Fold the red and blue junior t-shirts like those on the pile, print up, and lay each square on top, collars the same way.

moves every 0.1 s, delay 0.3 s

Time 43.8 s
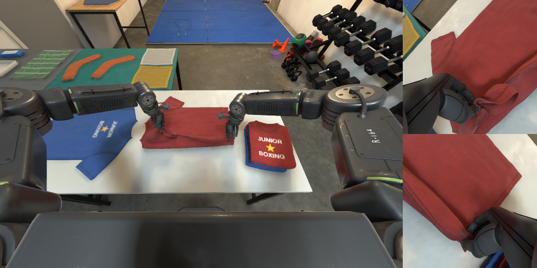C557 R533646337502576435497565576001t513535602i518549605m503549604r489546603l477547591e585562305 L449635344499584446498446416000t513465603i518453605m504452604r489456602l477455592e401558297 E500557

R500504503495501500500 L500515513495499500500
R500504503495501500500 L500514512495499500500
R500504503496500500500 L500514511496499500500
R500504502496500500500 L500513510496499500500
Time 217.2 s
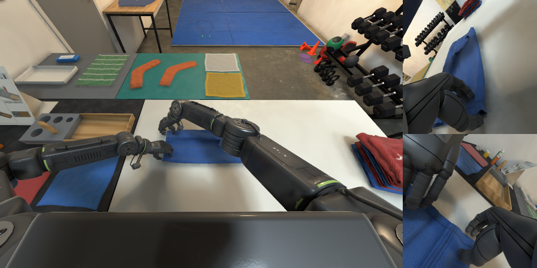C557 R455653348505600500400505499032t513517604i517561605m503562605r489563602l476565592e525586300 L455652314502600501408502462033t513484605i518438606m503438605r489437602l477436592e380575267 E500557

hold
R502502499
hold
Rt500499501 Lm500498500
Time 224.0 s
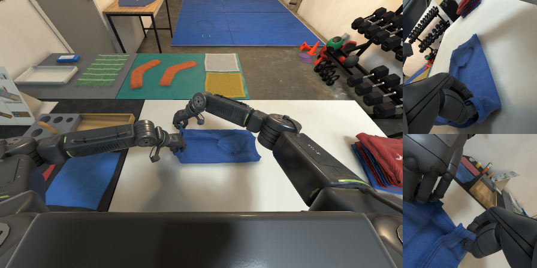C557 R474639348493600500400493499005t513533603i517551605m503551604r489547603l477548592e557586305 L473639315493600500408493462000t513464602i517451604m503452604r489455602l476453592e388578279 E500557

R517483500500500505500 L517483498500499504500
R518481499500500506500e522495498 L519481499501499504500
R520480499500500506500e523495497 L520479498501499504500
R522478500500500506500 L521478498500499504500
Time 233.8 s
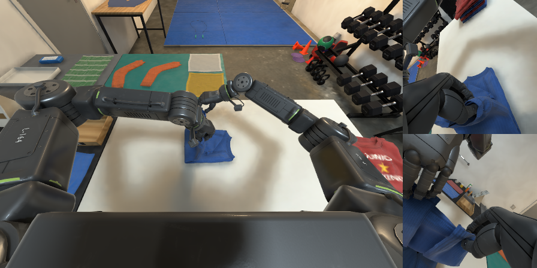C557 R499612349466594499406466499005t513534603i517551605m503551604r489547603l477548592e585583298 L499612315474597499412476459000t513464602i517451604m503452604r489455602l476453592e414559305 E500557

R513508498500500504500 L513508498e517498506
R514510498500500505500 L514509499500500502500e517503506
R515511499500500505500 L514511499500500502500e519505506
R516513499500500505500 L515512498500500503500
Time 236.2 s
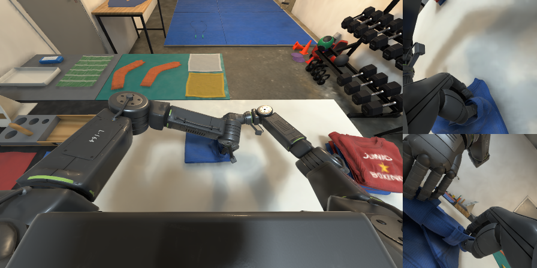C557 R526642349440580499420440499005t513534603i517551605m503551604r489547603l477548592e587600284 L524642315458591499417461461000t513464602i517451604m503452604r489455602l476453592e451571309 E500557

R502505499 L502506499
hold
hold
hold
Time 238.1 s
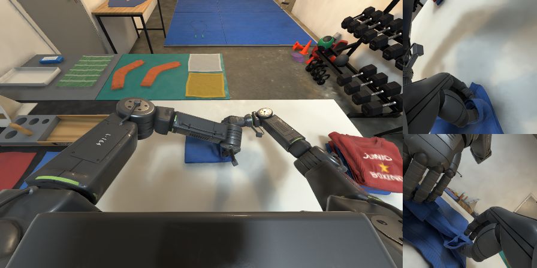C557 R528647349444583499417444499019t512523605i517554605m503554605r489555602l477556592e586600284 L527647314460592500415463461017t513475604i518446606m503446605r489446602l477444592e453575308 E500557

R500500498500500495500 L500500499500500496500t500501500
R501500498501500493500 L501500499500499495500
R502501499501500492500 L501500499500499494500
R502501499501500491500 L502501499501500494500
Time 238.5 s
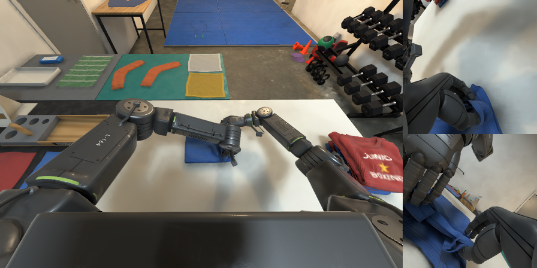C557 R528648349448585499415448499023t512522604i517557605m503557605r489558602l477560592e587599284 L528648314463593499414466461024t513479604i518442606m503443605r489442602l477440592e452576308 E500557

R503501499500500490500 L503501499501500493500
R503501499500500490500 L504501499500500493500
R504501499500500490500 L504501499500500493500
R505500499500500490500 L505501499500500493500
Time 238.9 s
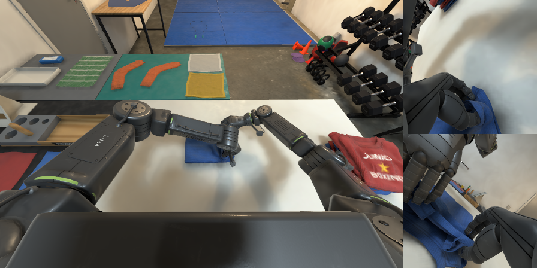C557 R529649349457590500410457498023t512522604i517557605m503557605r489558602l477560592e589598284 L529648314470595500412472461024t513479604i518442606m503443605r489442602l477440592e450577308 E500557

R506500499500500491500 L506501499500501493500
R508499499500500492500 L508500498500501493500
R509499499500500493500 L510499499500502493500
R511499499500500493500e506491502 L512499499500502493500
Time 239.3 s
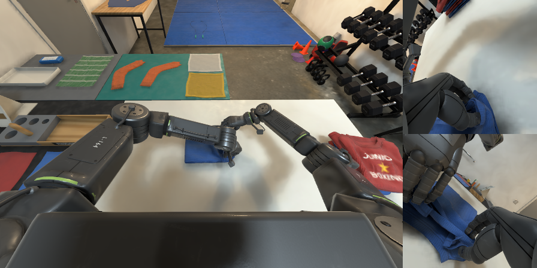C557 R532649349467594500406467499023t512522604i517557605m503557605r489558602l477560592e591596285 L531649314477597500410479461024t513479604i518442606m503443605r489442602l477440592e448579307 E500557

R511498499500500494500 L512499499500502494500
R511498499500500495500 L511499499500502494500
R509498499500500495500i500501500 L508498499500501494500r500499500
R505497499500500495500 L504497499500501495500
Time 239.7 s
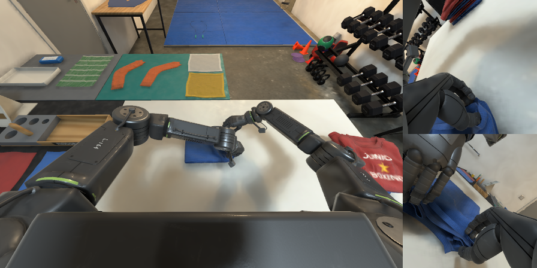C557 R535649349475597500403475499023t512522604i517557605m503557605r489558602l477560592e593593285 L535649314485599500408486463024t513479604i518442606m503443605r489442602l477440592e448581306 E500557

R502494499500500495500t500498500i500501500m500501500r500501500l500501500 L501494500500499495500t500501500i500499500m500499500r500499500l500499500
R500489500500501495500 L499490500500498495500
R500485501500502495500t500497500i500502500m500503500r500502500l500502500 L498486501500497495500t500502500i500498500m500497500r500498500l500498500e492495502
R499482502500502495500m500502500 L498483501500496496500t500502500m500498500
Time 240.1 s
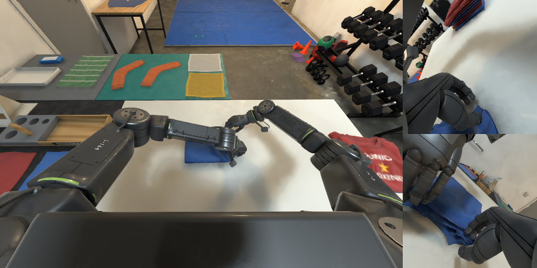C557 R538649349480598499402480499024t512521604i517558605m503558605r489559602l477560592e595591285 L538648314490600500407491464024t513479604i518442606m503442605r489441602l477440592e447582306 E500557

R499480502500502495500t501498500i500503500m500503500r500502500l500503500 L497480502500496496500t500503500i500498500m500497500r500498500l500497500
R499478502500502496500 L497479501500495497500i500498500r500498500
R499478502500503496500t500498500i500502500m500502500r500502500l500503500 L496478501500495497500t500503500i500498500m500498500r500498500l500498500
R499478502500503497500t500498500 L496479502501495497500
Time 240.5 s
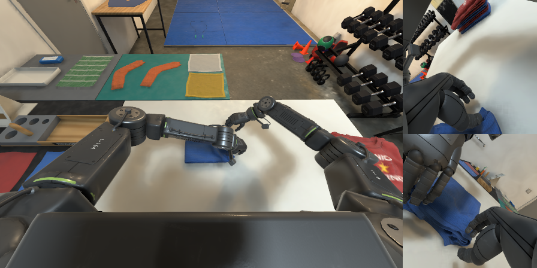C557 R538644350485599500401485501029t512518604i517560605m503560605r489561602l477562592e596588286 L537643315495600500408496460029t513481604i518440606m503440605r489439602l477438592e445581307 E500557

R499479502500503497500t500498500i500502500m500502500r500502500 L496480502501495497500i500498500m500498500r500498500l500498500
R499482502i500501500m500501500 L496483501501495498500m500499500
R498484502500502498500 L496485501500495499500
R498490502 L495490502500495500500
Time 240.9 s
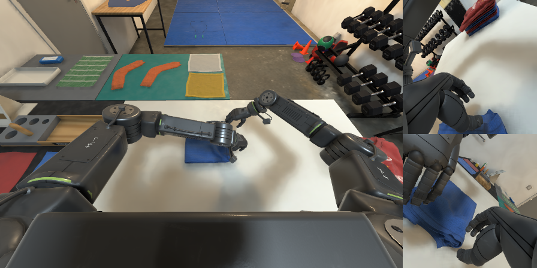C557 R539637351489599500401489504033t513517604i517562605m503562605r489563602l477565592e598585287 L537637316499600500411499455033t512484604i518438606m503438605r489437602l477436592e442579307 E500557

R498494502500502499500 L495494504500494500500
R499497503500503499500 L494497506500492500500
R498498504500503499500 L493499507500491500500
R498499505500504498500 L491499508500489500500
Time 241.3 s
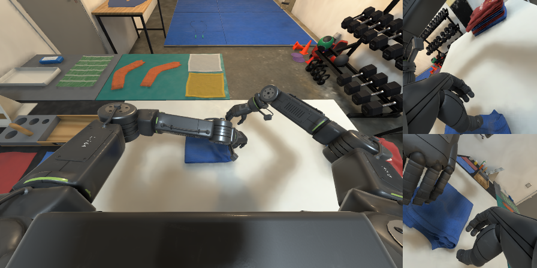C557 R538633352491600500401491506034t513516604i517563605m503563605r489563602l477565592e599583288 L535633317500600500414500450034t512484604i518437606m503437605r489436602l477435592e440578307 E500557

R497499506500504498500 L490500509500488500500
R497499507500504498500 L489499510500486500500
R497498508500505498500 L488499512499485501500e497500500
R498498508500505498500e496496506 L487499513499484501500e498499500
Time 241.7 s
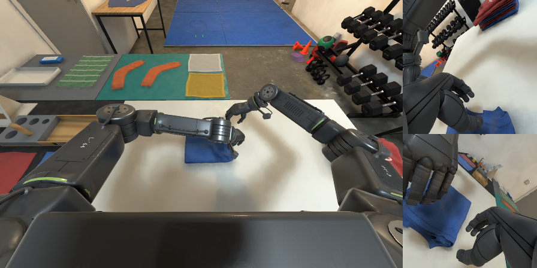C557 R538633354493600500401493510034t513516604i517563605m503563605r489563602l477565592e598583288 L533633320500600500420500440034t512484604i518437606m503437605r489436602l477435592e439579307 E500557

R498498509500506498500e496496506 L487499514499483501500
R498499509500506498500e495496507 L487498514500482501500
R497499510500506498500 L486498514500481501500
R497498510500506498500 L485498515500481501500
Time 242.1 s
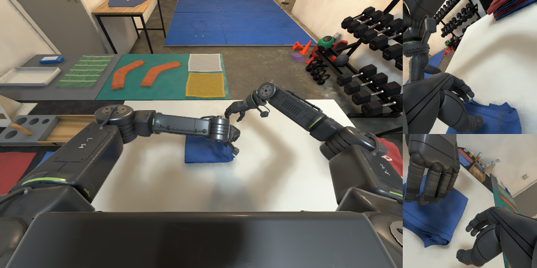C557 R538632357495600500401495515034t513516604i517563605m503563605r489563602l477565592e597582290 L529633324499600498432498427034t512484604i518437606m503437605r489436602l477435592e438579307 E500557

R497498510500506498500 L485499515500480500500
R497498510500506498500 L485499516500480500500e500496501
R497499511500506498500 L485499516499480500500e502489504
R497498511500506498500 L484499517499480501500e503481507
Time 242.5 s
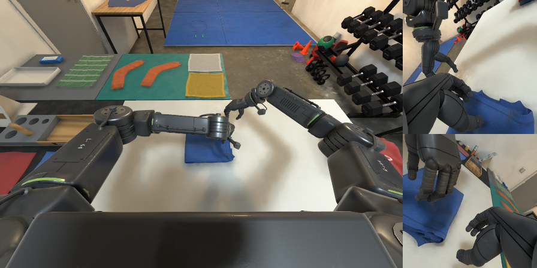C557 R537632360497600500403497522034t513516604i517563605m503563605r489563602l477565592e595581292 L525632329499600498449497414034t512484604i518437606m503437605r489436602l477435592e438580306 E500557

R497498511500507498500 L485499517499480501500e504481507
R497498511500507497500 L485499517499479501500e506480507
R497499510500507497500 L485498516499479500500e506481506
R496499510499506498500 L485498516500480500500e506480506
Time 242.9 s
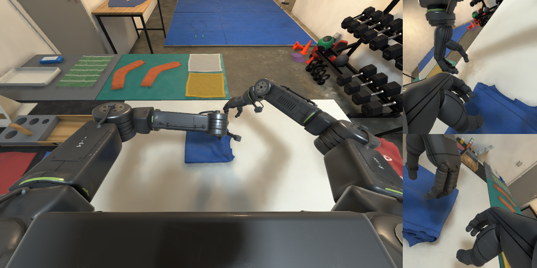C557 R536632364499600500404499529034t513516604i517563605m503563605r489563602l477565592e593580294 L520632335499600496470496405034t512484604i518437606m503437605r489436602l477435592e438576308 E500557

R497498510499506498500 L484498515500481500500e506482505
R497498510499506498500 L485498515500481500500e507482505
R497498509500506498500 L486498515499482500500e507484504
R498499509500505498500 L487499514499483500500e509483504
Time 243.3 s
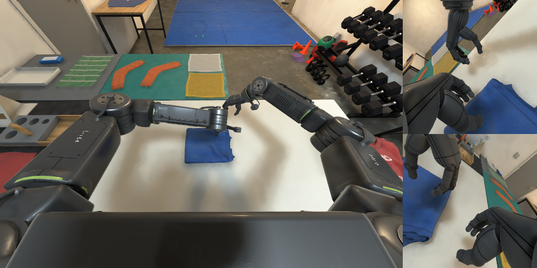C557 R536632368502600499407502536034t513516604i517563605m503563605r489563602l477565592e590579296 L515632340500600495493495400034t512484604i518437606m503437605r489436602l477435592e440570310 E500557

R498498508500505498500 L488499513499484500500e508483503
R498498508500505498500 L488498512499485500500e509482503
R497498507500505498500 L489498511499486500500e511482503
R498499506500504498500 L490498509500487500500e509486502
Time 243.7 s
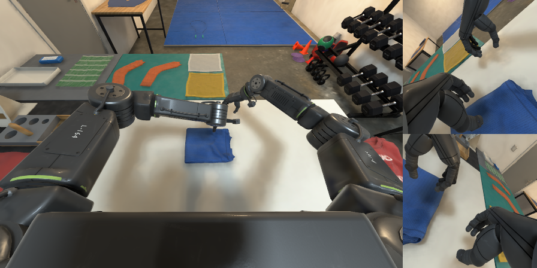C557 R535632371504600498409504542034t513516604i517563605m503563605r489563602l477565592e588579298 L511632345501600494513494401034t512484604i518437606m503437605r489436602l477435592e442564311 E500557

R498499505499504499500 L491499508500488500500e507490501
R498499504 L492499507500490500500e507491501
R498499503500503499500 L493499506500492500500e507495501
R499499502 L495499504e504496500
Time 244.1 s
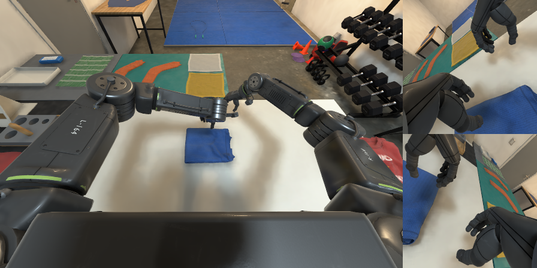C557 R535632374506600497412506546035t513516604i517563605m503563605r489563602l477565592e585578299 L508632349502600494529493404034t512484604i518437606m503437605r489436602l477435592e444559312 E500557

L497498502500497500500
hold
hold
hold
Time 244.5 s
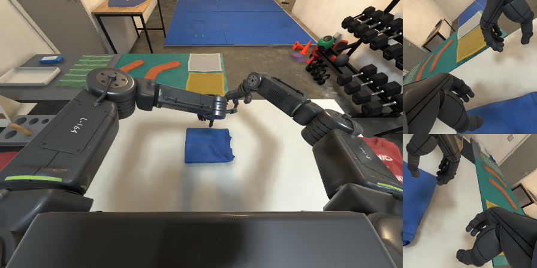C557 R535632375506600497413507549035t513516604i517563605m503563605r489563602l477565592e584578300 L506632351502600494535493407034t512484604i518437606m503437605r489436602l477435592e446557312 E500557

hold
hold
R498498498
hold
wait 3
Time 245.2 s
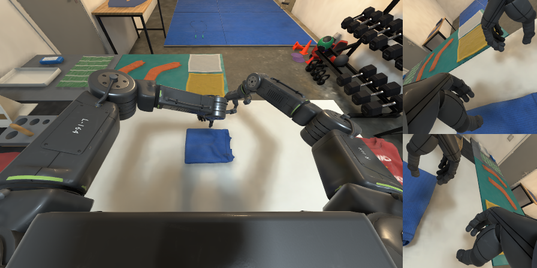C557 R535632375506600497413507549035t513516604i517563605m503563605r489563602l477565592e584578300 L506632351502600494536493407034t512484604i518437606m503437605r489436602l477435592e446558312 E500557

B499497505
B496491515
B494484527
B491478538
B489472547
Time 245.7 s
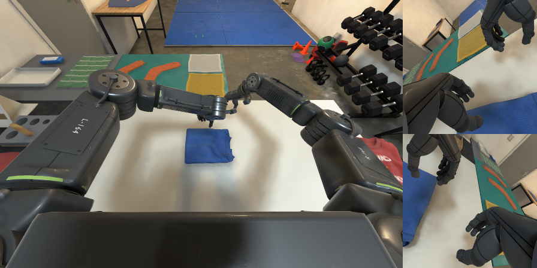C557 R535632375506600497413507549035t513516604i517563605m503563605r489563602l477565592e585578300 L507632351503600493536493407034t512484604i518437606m503437605r489436602l477435592e446558311 E500557

B487466556
B486461564
B485457572
B485454577
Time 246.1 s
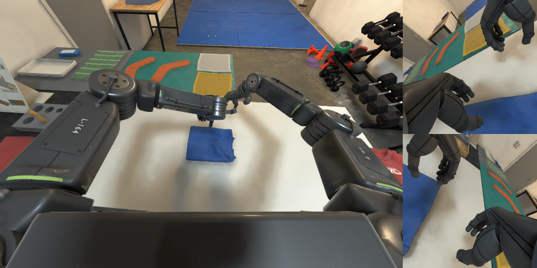C557 R535632375506600497413507549035t513516604i517563605m503563605r489563602l477565592e585578301 L507632351503600494536493407034t512484604i518437606m503437605r489436602l477435592e446558310 E500557

B484452581
B483451583
B483450583
B483450582
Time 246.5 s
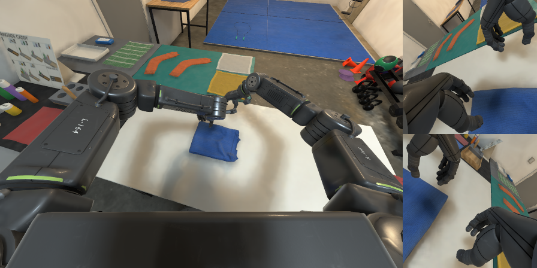C557 R535632375506600497413507549035t513516604i517563605m503563605r489563602l477565592e584578302 L507632351503600494536493407034t512484604i518437606m503437605r489436602l477435592e446558309 E500557

B484452580
B484455577
L499500499 B485458571
B486462564
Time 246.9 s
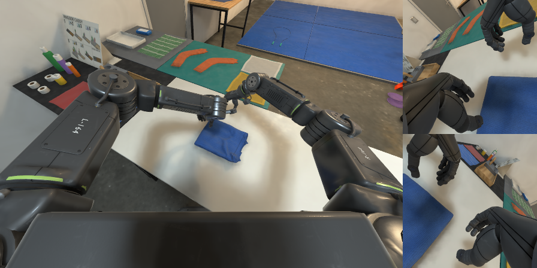C557 R534632375506600497413507549035t513516604i517563605m503563605r489563602l477565592e584578302 L506632351503600494536493407034t512484604i518437606m503437605r489436602l477435592e446558310 E500557

B488467556
B490472547
B492478536
B494485525
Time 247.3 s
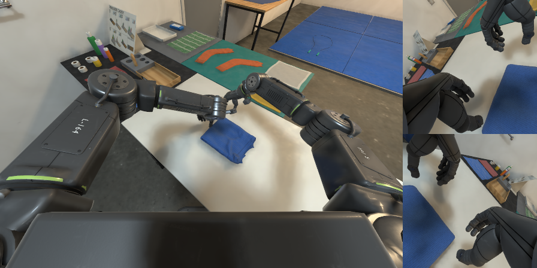C557 R534632375506600497413507549035t513516604i517563605m503563605r489563602l477565592e584578302 L506632351502600494536493407034t512484604i518437606m503437605r489436602l477435592e445558310 E500557

B497492514
hold
hold
hold
